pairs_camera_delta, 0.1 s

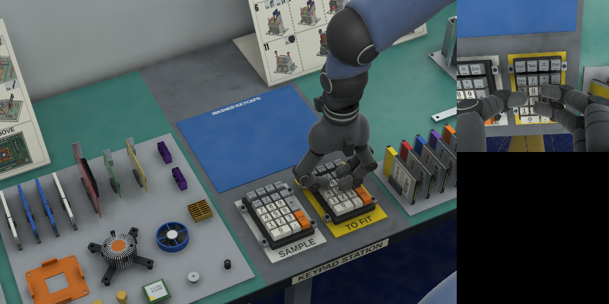R 198 59 1432, 3 70 72, 95 -24 19, 14, tips 0 -21 159, 15 21 160, -15 11 159. Camera 1964, -3 -70 -72

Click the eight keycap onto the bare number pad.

position x=+0 y=-3 z=-4 grip=+4 thumb thumb_x=+0 thumb_y=-1 thumb_z=+0 index index_x=+0 index_y=+0 index_z=+0 middle middle_x=+0 middle_y=+8 middle_z=+1
